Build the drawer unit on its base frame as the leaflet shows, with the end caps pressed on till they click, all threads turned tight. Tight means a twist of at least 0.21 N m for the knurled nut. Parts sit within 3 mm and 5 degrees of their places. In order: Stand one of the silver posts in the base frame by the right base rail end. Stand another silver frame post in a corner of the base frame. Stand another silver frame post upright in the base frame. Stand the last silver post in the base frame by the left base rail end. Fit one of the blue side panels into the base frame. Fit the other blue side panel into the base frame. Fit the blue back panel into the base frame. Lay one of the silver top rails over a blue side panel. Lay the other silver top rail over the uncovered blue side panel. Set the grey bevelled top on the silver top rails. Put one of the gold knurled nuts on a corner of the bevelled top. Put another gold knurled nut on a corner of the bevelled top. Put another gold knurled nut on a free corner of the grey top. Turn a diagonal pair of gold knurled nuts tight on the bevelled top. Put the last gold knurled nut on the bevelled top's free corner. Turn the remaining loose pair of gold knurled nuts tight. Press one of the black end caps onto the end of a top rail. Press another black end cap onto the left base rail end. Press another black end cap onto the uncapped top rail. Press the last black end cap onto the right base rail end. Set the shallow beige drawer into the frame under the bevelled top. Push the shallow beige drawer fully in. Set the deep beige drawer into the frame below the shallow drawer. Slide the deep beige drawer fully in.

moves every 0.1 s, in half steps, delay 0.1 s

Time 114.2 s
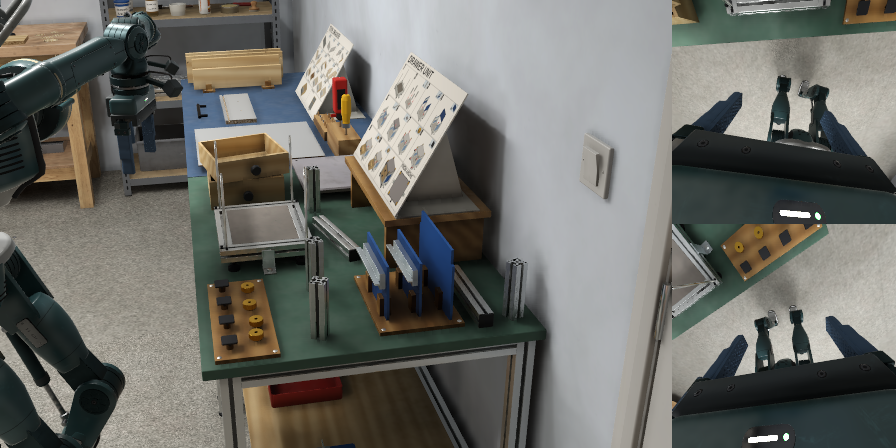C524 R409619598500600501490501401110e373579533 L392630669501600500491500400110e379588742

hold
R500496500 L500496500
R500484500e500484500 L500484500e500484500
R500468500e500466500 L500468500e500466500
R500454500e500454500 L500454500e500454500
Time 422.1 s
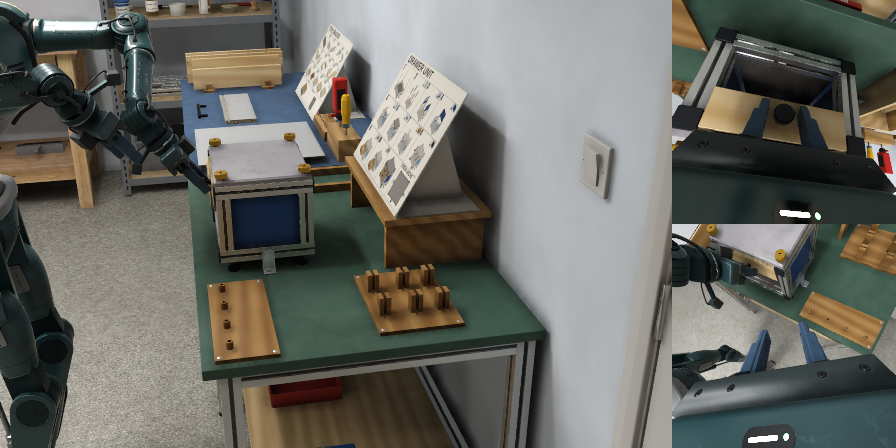C524 R401622612542576550577499436041e316579542 L425665677561578512481500598040e376588737

hold
hold
L479494496
L457490494498498499500
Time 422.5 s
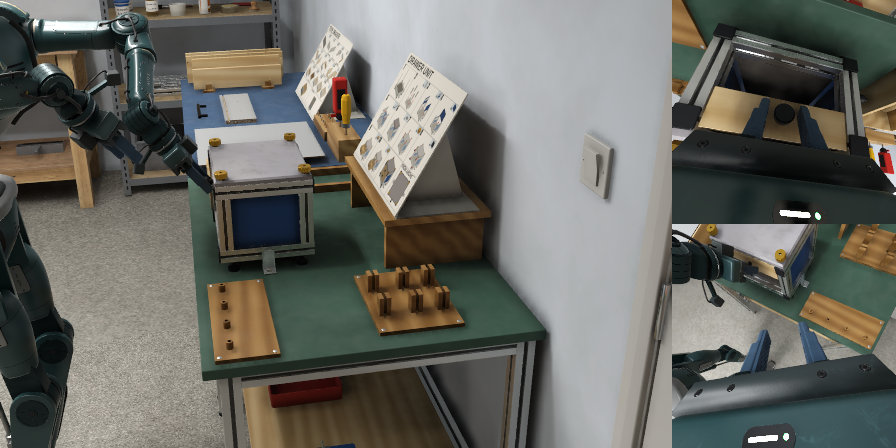C524 R402622612542576550577499436041e316579542 L426665677561578512481500598040e376588737

L437492503490486501500
L427498518482470503500
L425508540471450505500e495514542
L428518554461436506500
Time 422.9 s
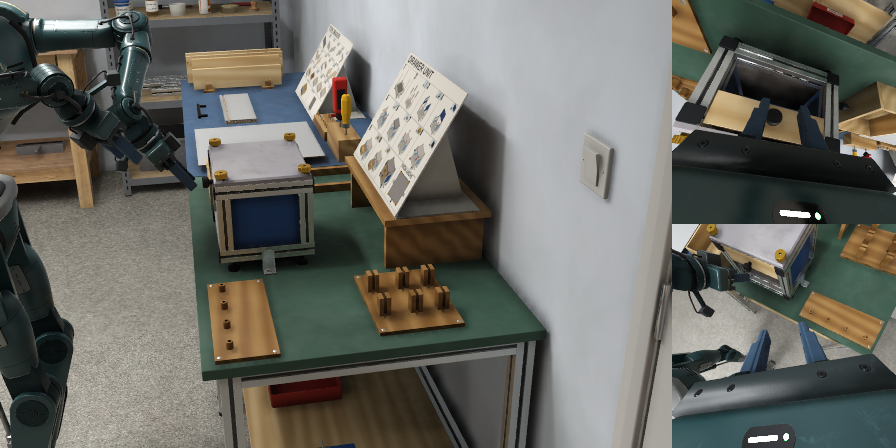C524 R401622612542576550577499436041e316579542 L414663678559580512471507596040e376588740

L432522563455430507500
L434522563455428507500
L439522563455428507500
L447520561455428507500
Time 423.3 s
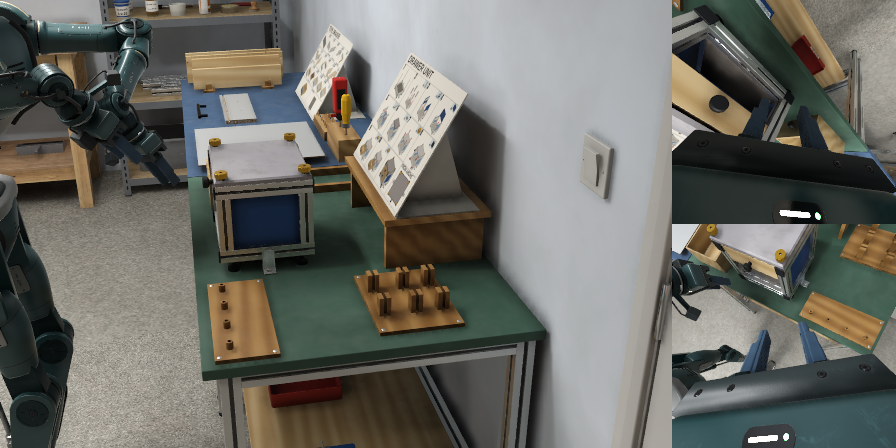C524 R402622612542576550577499436041e316579542 L400667690549586513431529566040e372595755

L469518561460426508500
L493518560464424508500
L522518559466422509500
L545514559470422510500
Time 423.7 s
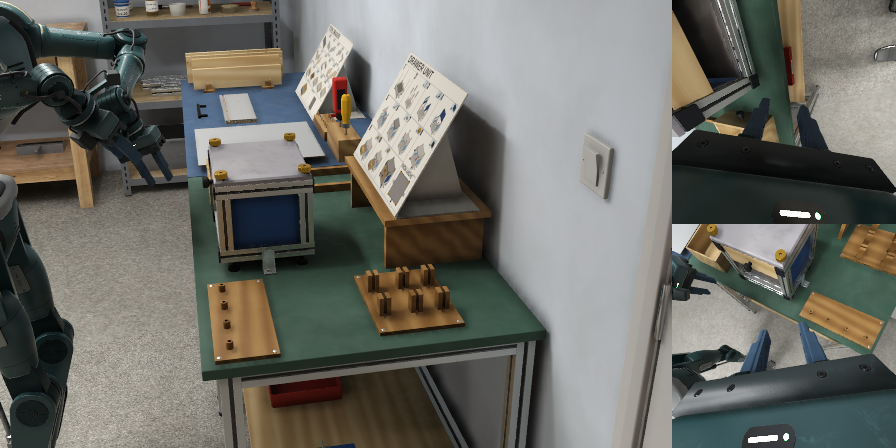C524 R401622612542576550577499436041e316579542 L393671703538592509408537512040e363604771

L559512561472422511500e474512531
L563512558473422509500e480512520
L565512558475422510500e485514512
L565512558479420511500e493512503
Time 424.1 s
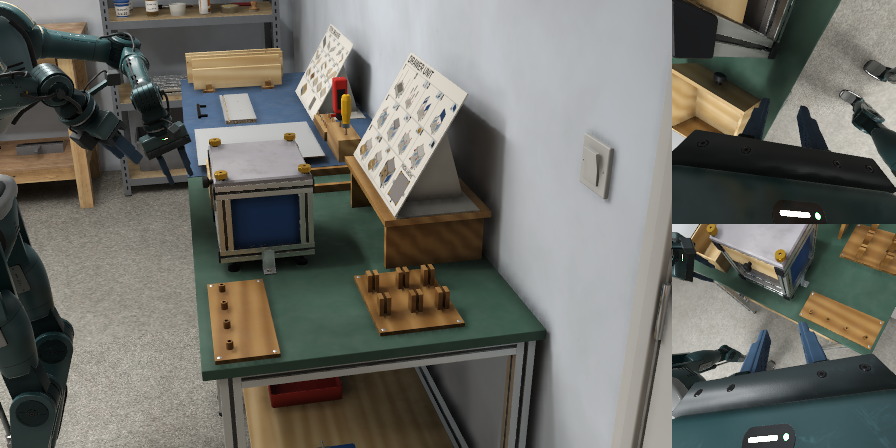C524 R402622612542576550577499436041e316579542 L404674716526596508416527453040e357607778

L565512558482420510500e502510494
L564512557485420512500e509508486
L564510557487420513500
L564510557488420511500
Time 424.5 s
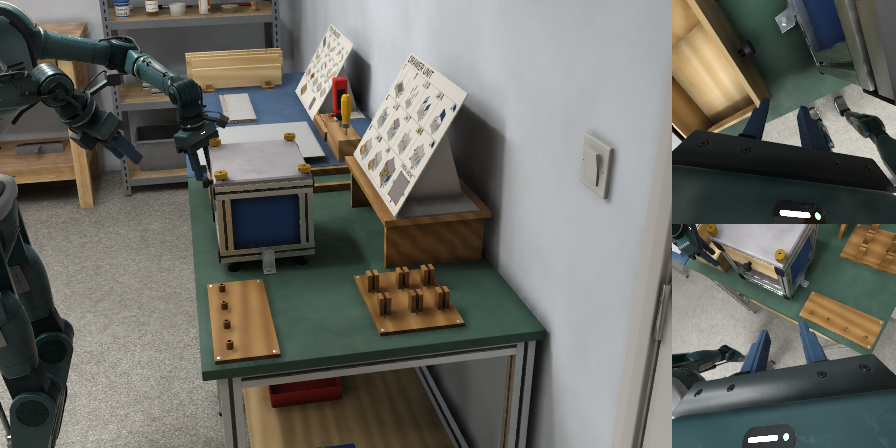C524 R401622612542576550577499436041e316579542 L417677728514599506455512411040e357610777

L555510551491428511500
L548508544491438511500
L536504532493454507500
L524504522495470504500
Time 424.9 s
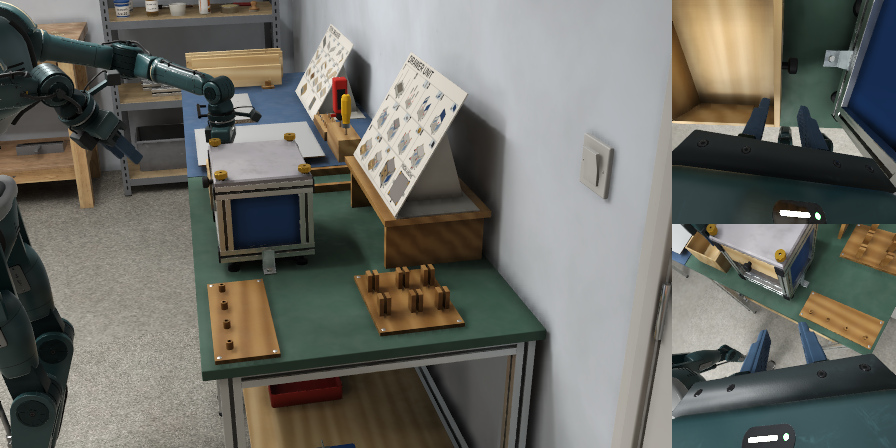C524 R402622612542576550577499436041e316579542 L429679739502600503505503400040e361612771

L512502510499486502500
hold
hold
hold
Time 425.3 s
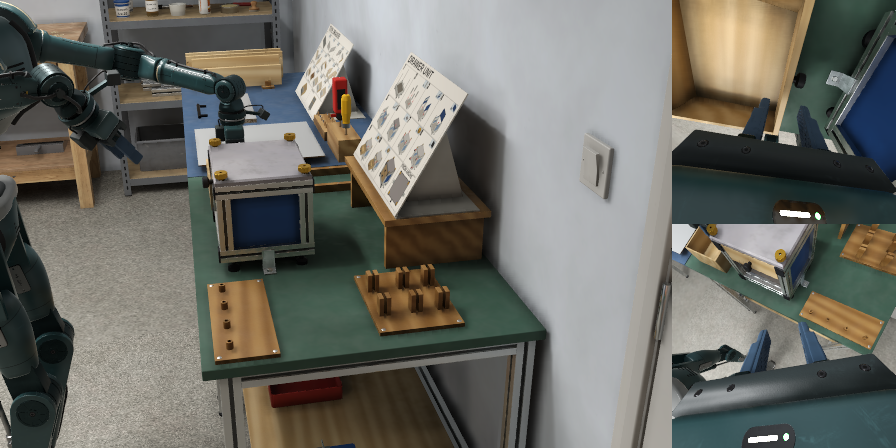C524 R402622612542576550577499436041e316579542 L432680742500600501519501402040e363612768

L502516501501500498490
L502534501
L498550499
L498554499
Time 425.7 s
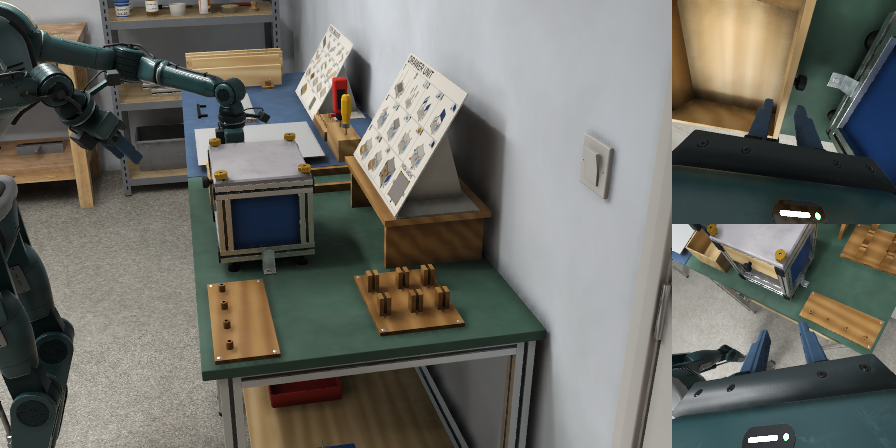C524 R401622612542576550577499436041e316579542 L432683742500600501519501402030e363613767

L500548500
L500536500
L502518501500500500500
L500508500
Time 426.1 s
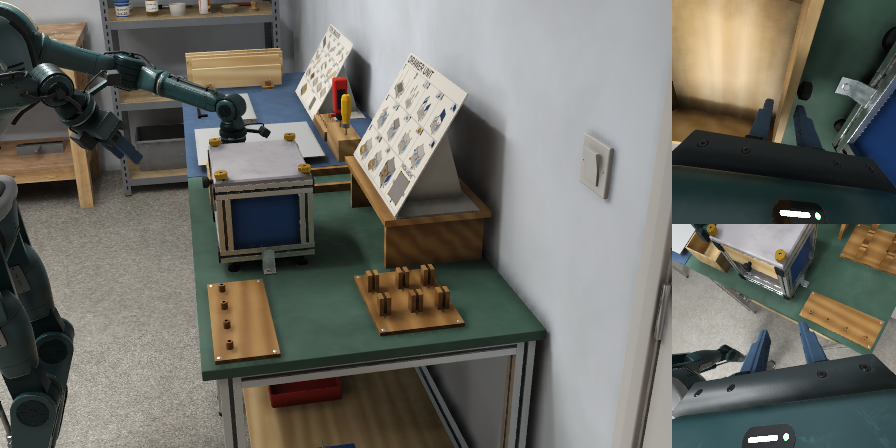C524 R402622612542576550577499436041e316579542 L432693742500600501519501402030e363618764

hold
hold
L500500500500500500470
hold
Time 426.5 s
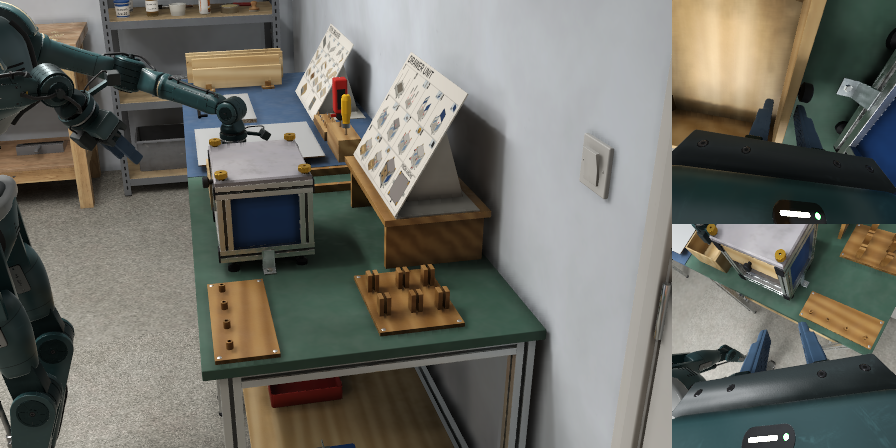C524 R402622612542576550577499436041e316579542 L432694742500600501519501402030e363618763

hold
hold
hold
hold
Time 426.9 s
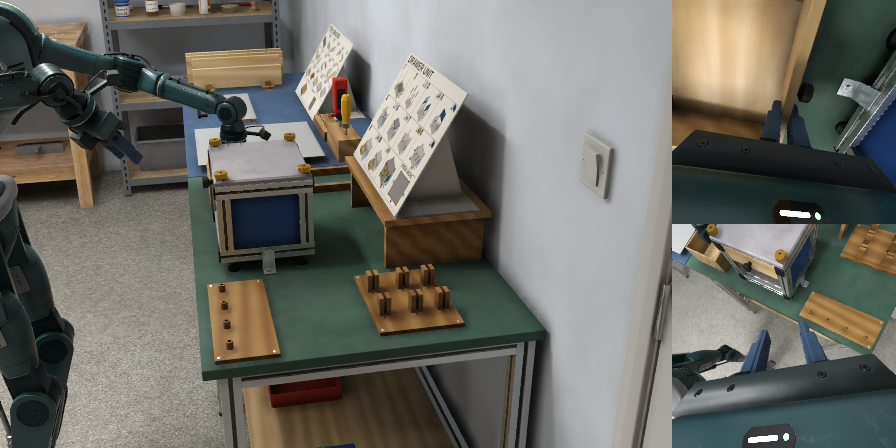C524 R402622612542576550577499436041e316579542 L432694742500600501519501402010e363618763

L497496501
L489480498
L477462495e488480537
L445456489e471478562
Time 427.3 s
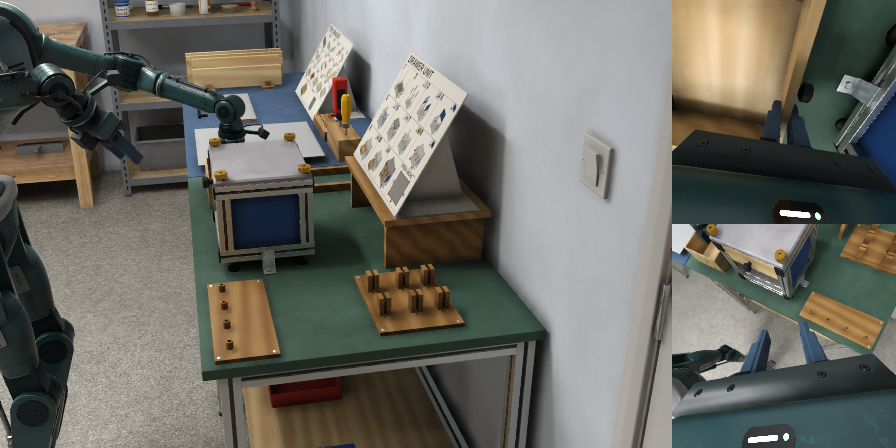C524 R402622612542576550577499436041e316579542 L430692742500600501519501402010e362618765

L409462483
L383466479
L377466474
L377470463
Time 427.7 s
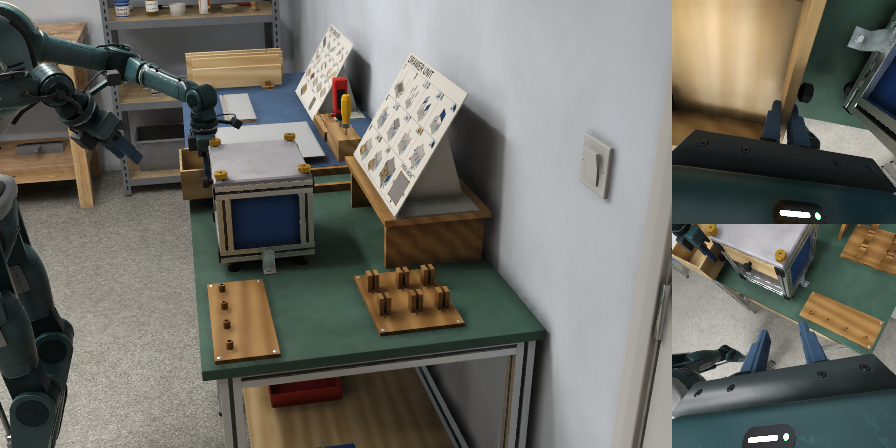C524 R402622612542576550577499436041e316579542 L412684738501600501519501402010e353615780

L383476450e464496534
L393486430502506501500e486504510
L407494415502516501500e507512488
L419498411502532501500
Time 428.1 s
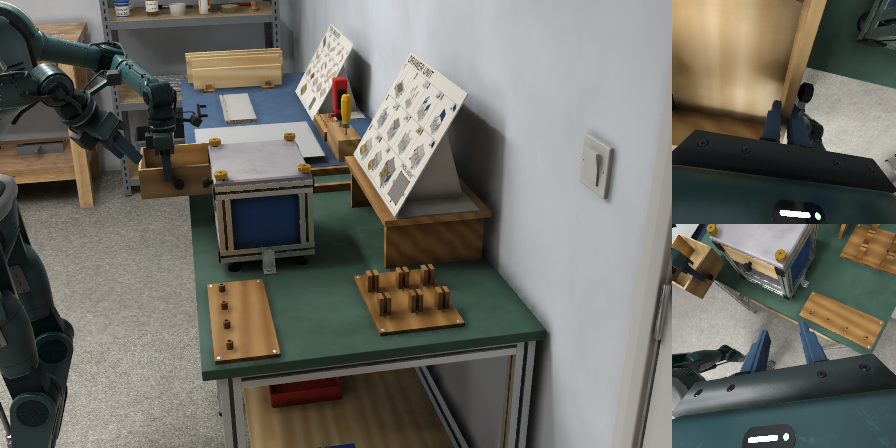C524 R401622612542576550577499436041e316579542 L389679726501600500517500401010e345615787

L430498416500548500500
L435498423500558500500
L439498428502558501500
L443498433503558499500
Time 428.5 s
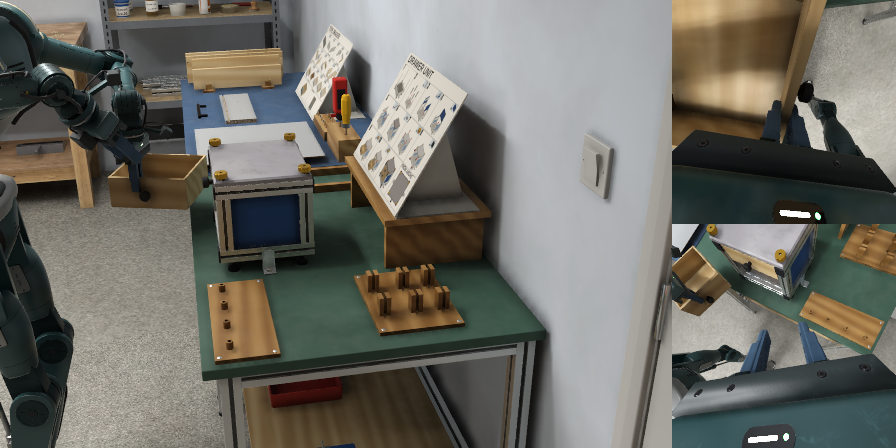C524 R402622612542576550577499436041e316579542 L374679709501600499482499402010e350618782

L444498432503558499500
L446498433503560499500e540506445
L452498434500558500500e540500440
L471498437500558500500
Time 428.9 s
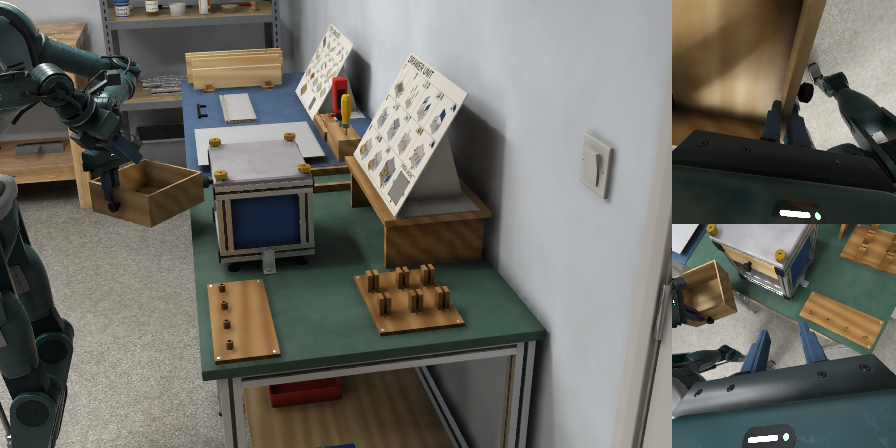C524 R402622612542576550577499436041e316579542 L362679695501600500443500418010e357621771

L493498439501558498500
L524498444501558498500
L547496447501558498500
L564496451501556498500
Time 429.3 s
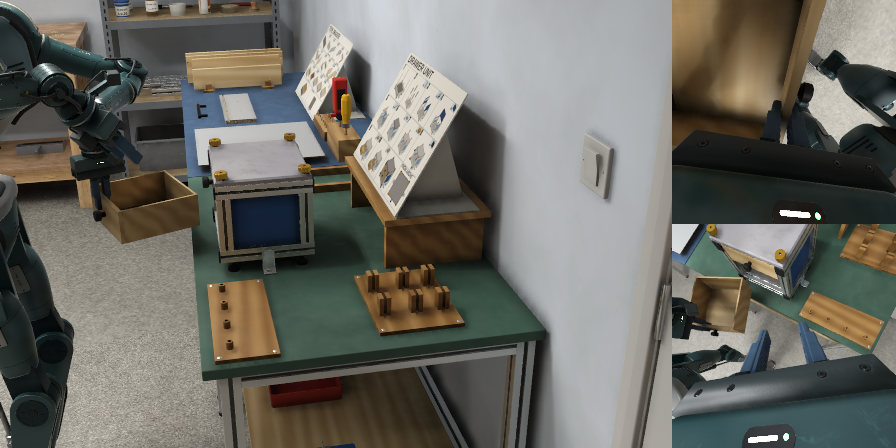C524 R402622612542576550577499436041e316579542 L363679682500600499414500449010e364620759

L569496454499552497500
L563496471499536497500
L551496490500520496500
L531498500
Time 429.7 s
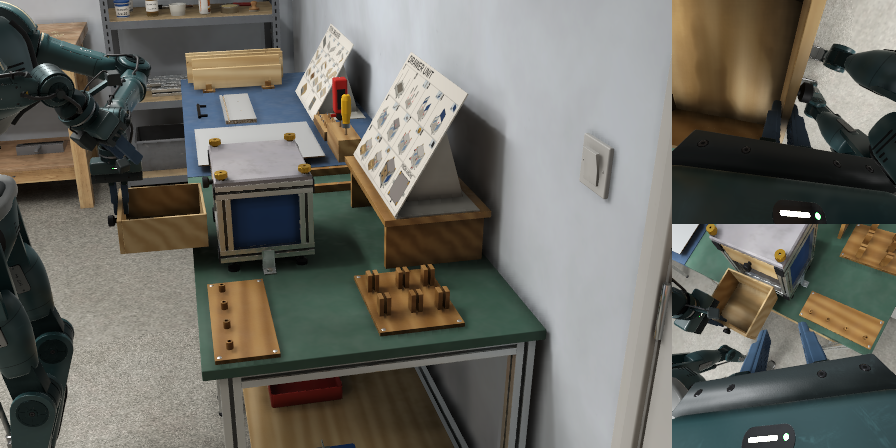C524 R402622612542576550577499436041e316579542 L376679674499600500402499479010e369615749

hold
hold
hold
L500496500498500496500
L500494500
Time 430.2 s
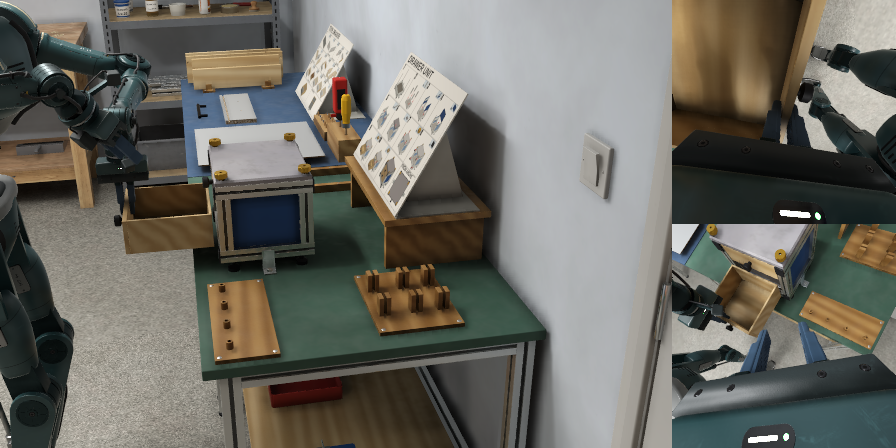C524 R402622612542576550577499436041e316579542 L378679674500600500402500481010e370615749

L503492499
L504494500
L509496501
L511498502
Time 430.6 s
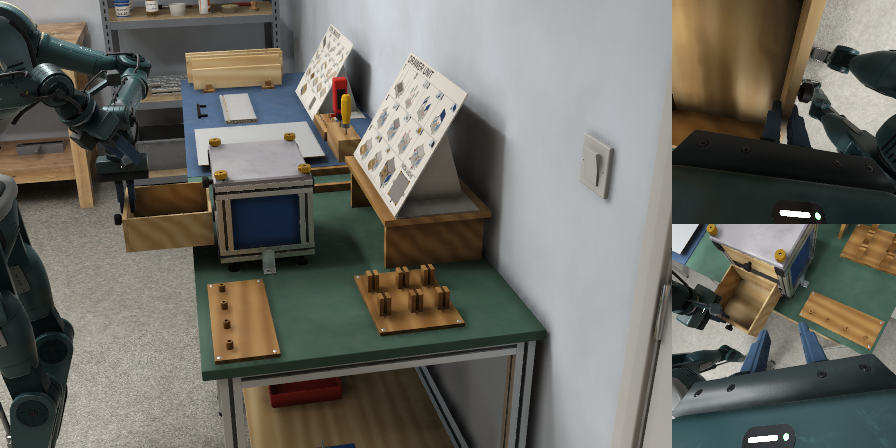C524 R402622612542576550577499436041e316579542 L379678674501600499402501481010e370614749

L512498503
L512498503
L511498502
L511500502
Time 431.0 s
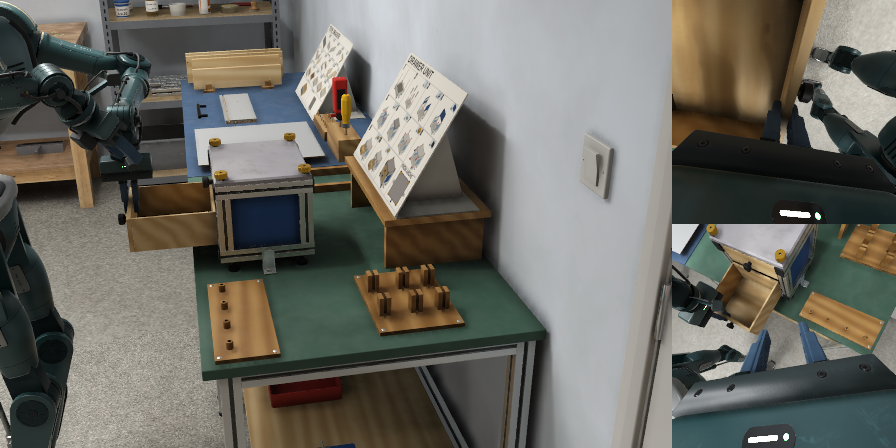C524 R402622612542576550577499436041e316579542 L381678675501600499402501481010e370614749

L511502502500500496500
L511502502
L511502502
L511502502e502494501
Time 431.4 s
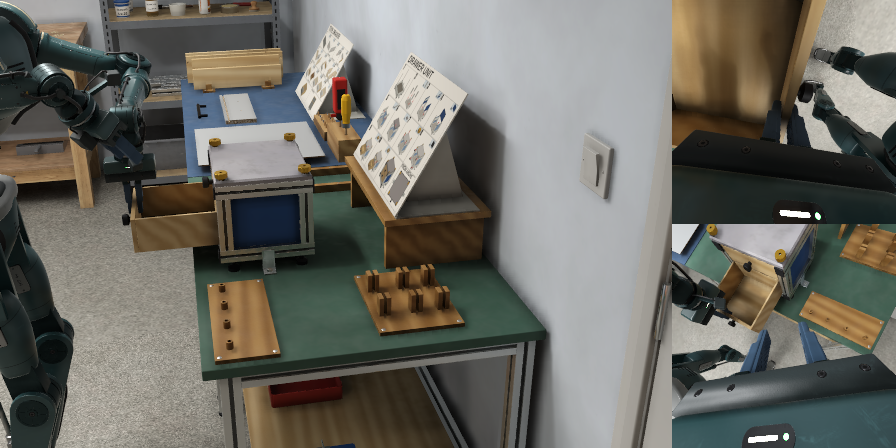C524 R402622612542576550577499436041e316579542 L383679675502600500402502481010e370614749

L511500502e502494501
L511498502e502494501
L512498503e502496501
L512498503
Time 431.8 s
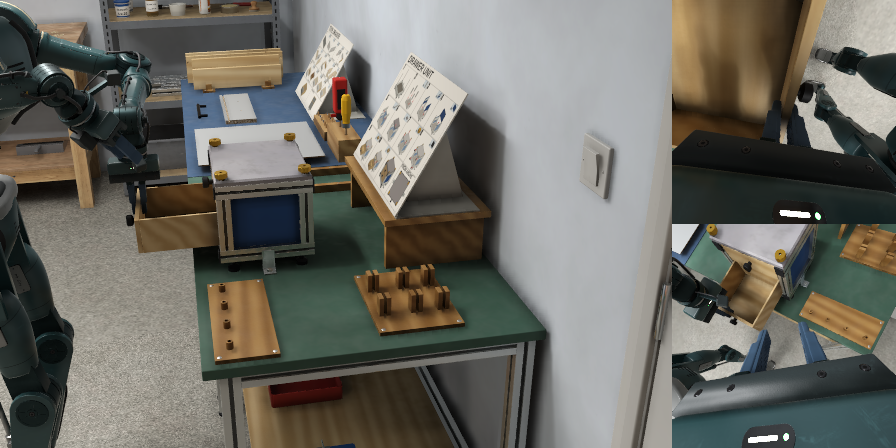C524 R402622612542576550577499436041e316579542 L385680676502600500402502481010e370613749

L511498502
L511496502
L509498501
hold
